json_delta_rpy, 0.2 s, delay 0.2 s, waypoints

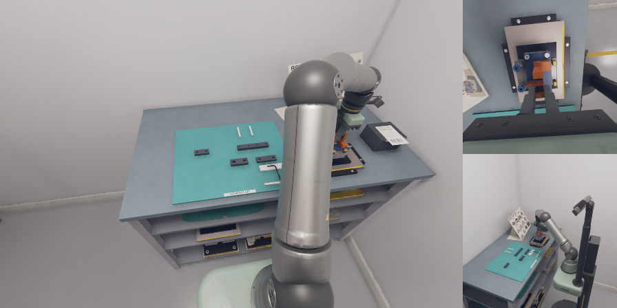R 495 -344 138, -2 0 -100, -100 0 2, 16. Base. Head -9 49. Camera 10 138 659, 65 -10 -75, -15 -99 0

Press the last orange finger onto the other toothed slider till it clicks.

{"arm": {"position": {"x": 0.2, "y": 0.0, "z": 0.1}, "rotation": {"roll": 0.0, "pitch": -0.6, "yaw": 0.4}, "grip": 0.23}, "base": {"forward": 0.0, "left": 0.2, "turn_left": 0.0}, "head": {"pan": -0.1, "tilt": -0.1}}
